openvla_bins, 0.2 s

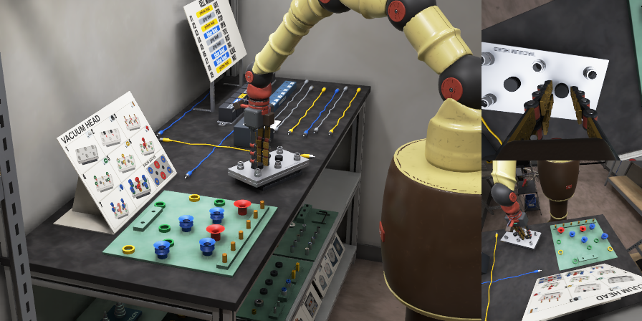R 55 0 2351, 0 92 40, -59 32 -74, 32. Camera 1006, -1 -92 -40

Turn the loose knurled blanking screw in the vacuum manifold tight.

128 128 128 128 110 120 61
